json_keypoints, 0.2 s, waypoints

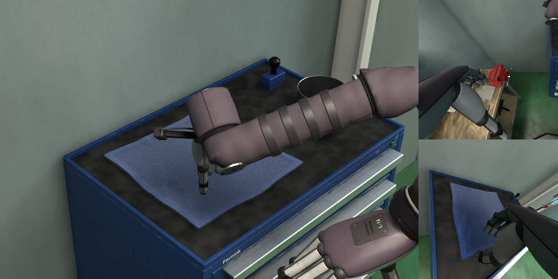R 591 -534 1061, 0 0 -100, -1 -100 0, 44, tips 15 12 140, 21 71 141, 4 72 140, -13 72 136, -27 75 121. L 412 -51 1264, 0 0 -100, -100 0 0, 114, tips 15 24 137, 21 -109 141, 4 -109 141, -13 -110 136, -28 -111 118. Camera 584 535 1916, 0 -81 -58, -100 -1 2
{"right": {"points": [590.9, -534.5, 1181.4, 591.2, -502.0, 1061.5, 590.6, -566.0, 1061.2], "thumb": [15.0, 12.4, 139.6], "index": [21.1, 71.3, 140.8], "middle": [3.9, 71.6, 140.3], "ring": [-12.5, 72.4, 136.1], "little": [-27.2, 74.8, 120.9]}, "left": {"points": [411.8, -51.3, 1384.0, 344.5, -51.1, 1264.1, 478.7, -51.1, 1263.9], "thumb": [15.0, 24.4, 137.4], "index": [21.1, -109.3, 140.6], "middle": [4.0, -109.3, 140.5], "ring": [-12.6, -110.0, 135.9], "little": [-28.1, -111.1, 118.1]}}

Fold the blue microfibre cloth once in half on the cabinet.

{"right": {"points": [596.1, -528.0, 1180.0, 596.6, -495.5, 1060.1, 595.5, -559.5, 1059.8], "thumb": [14.7, 11.7, 139.6], "index": [21.1, 70.9, 140.7], "middle": [3.9, 72.0, 140.0], "little": [-27.2, 74.9, 120.9]}, "left": {"points": [411.7, -51.2, 1384.0, 344.6, -51.2, 1264.1, 478.8, -51.2, 1264.0]}}
